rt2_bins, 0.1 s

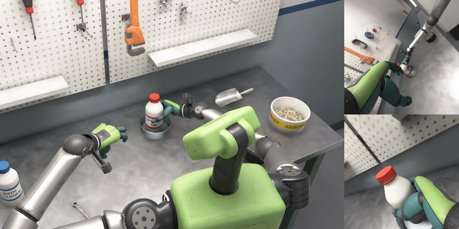R 713 33 995, -6 91 -42, 100 7 -1, 66, tips 16 11 124, 20 96 127, 4 88 126, -12 90 122, -28 91 109. L 385 246 1183, 40 -14 -91, -48 81 -34, 70, tips 15 -4 124, 23 -89 126, 6 -89 125, -10 -40 66, -21 -39 59. Camera -570 366 2199, 70 -23 -67, -27 -96 5

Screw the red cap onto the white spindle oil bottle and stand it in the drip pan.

0 128 128 127 128 128 128 119 126 112 134 128 132 127 128 135 130 127 130 128 128 128 128 128 128 128 128 128 128 69 128 128 128 128 128 128 128 128 128 128 128 128 128 128 128
